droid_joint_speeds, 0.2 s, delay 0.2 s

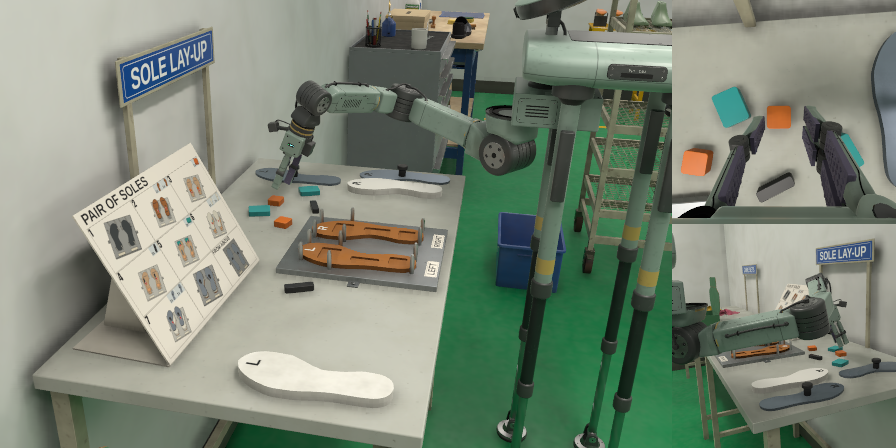R joints 37 99 -78 100 80 -92 -114, 806 114 70, 38 -2 -93, -6 -100 0, 47. Torso joints 595. Base. Camera 251 1784 712, 21 -89 -40, -97 -24 1

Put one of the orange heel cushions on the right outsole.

[-0.04, -0.12, -0.12, -0.05, -0.14, 0.10, -0.01, 0.61, 0.000, 0.000, 0.000, 0.00]
